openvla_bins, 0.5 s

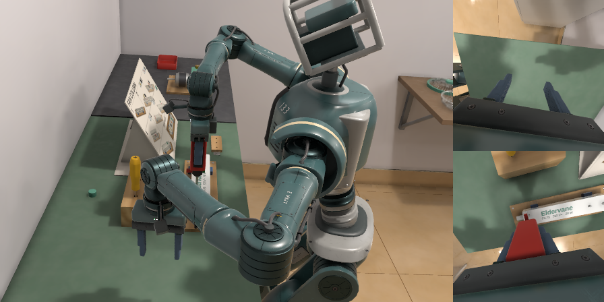R -78 13 1310, -7 87 49, -6 -49 87, 42. L -147 223 1062, -6 87 48, -99 -9 4, 66. Base. Camera 862, 8 -87 -49

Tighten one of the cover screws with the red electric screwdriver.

150 113 120 128 131 131 74 128 128 128 128 128 128 154 128 128 128
